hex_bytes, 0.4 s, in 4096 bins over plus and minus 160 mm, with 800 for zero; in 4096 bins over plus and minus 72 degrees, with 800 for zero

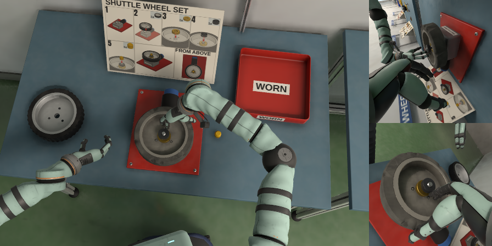R -22 1186 407, 19 98 2, -97 19 -12, 81, tips 13 -10 103, 19 83 106, 4 86 106. L -284 1141 333, -6 57 82, -100 0 -7, 52, tips 13 -7 105, 18 -71 105, 4 -72 105. Base. Camera 1324, 0 95 33, 100 0 0

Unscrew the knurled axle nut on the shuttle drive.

8EB92D7BF8008008000008008008007F183C7EB80680E8027FF8048058008008005A8800800800800800800800800800803803801
